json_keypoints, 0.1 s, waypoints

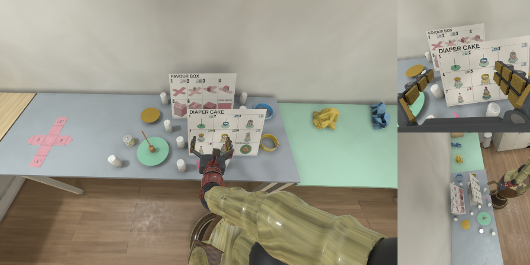R 387 280 1158, 89 27 -36, 27 -96 -6, 132. Base. Camera 38 217 1781, 50 17 -85, 33 -94 0
{"arm": {"points": [279.6, 247.5, 1201.0, 366.4, 353.3, 1163.2, 407.2, 207.7, 1153.4]}, "base": [0.0, 0.0, 0.000]}

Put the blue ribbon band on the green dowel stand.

{"arm": {"points": [295.5, 234.5, 1236.3, 394.9, 317.3, 1207.9, 416.8, 209.1, 1189.5]}}
